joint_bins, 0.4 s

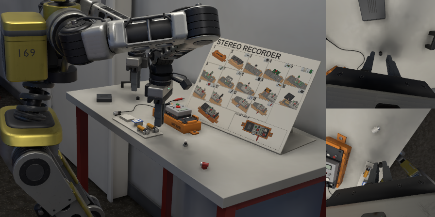R joints 105 28 -121 126 -93 63 -50, 311 -89 65, 0 0 -100, -58 -82 0, 12. L joints 100 73 -118 120 -97 72 16, 357 314 53, 0 0 -100, 52 86 0, 33. Torso joints 390. Base. Camera -181 -1461 615, 32 89 -33, 94 -33 4

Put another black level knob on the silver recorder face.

128 96 147 81 159 139 57 16 128 128 128 128 128 128 128 77 129 128 128 128
